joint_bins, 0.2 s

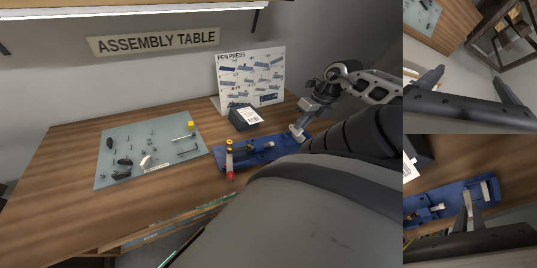R joints 105 127 -103 105 -98 91 7, 155 -591 964, 1 1 -100, -47 -88 -1, 13. L joints -11 135 59 78 113 -110 -147, 380 343 1440, 44 16 -88, -19 98 8, 110. Torso joints 464. Base. Head -39 48. Camera 101 -49 1335, 52 -42 -74, -62 -78 0

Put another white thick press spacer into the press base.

129 129 123 111 127 120 104 0 128 127 128 129 128 128 128 255 129 128 128 128 128 128
